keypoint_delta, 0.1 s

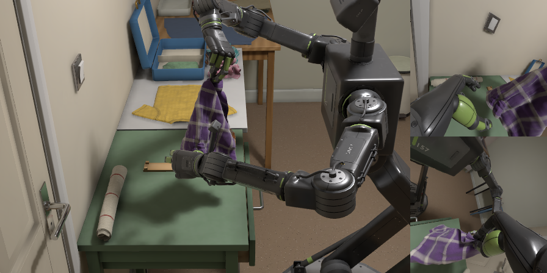R 13 654 1483, -27 94 -22, 62 -1 -79, 0, tips 11 36 124, 18 50 125, 5 51 124, -10 43 56, -22 42 51. L -65 828 1327, 14 52 84, 99 1 -17, 78, tips 15 -1 125, 24 -93 125, 7 -93 125, -10 -40 66, -21 -39 59. Base. Camera 1828, -2 50 87, 100 3 0

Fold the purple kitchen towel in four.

R500500500t506523491i502485494m500492495r500500500l500500500 L514499509489494512487496499t500500500i500500500m500500500r500500499l500500500 B500500500
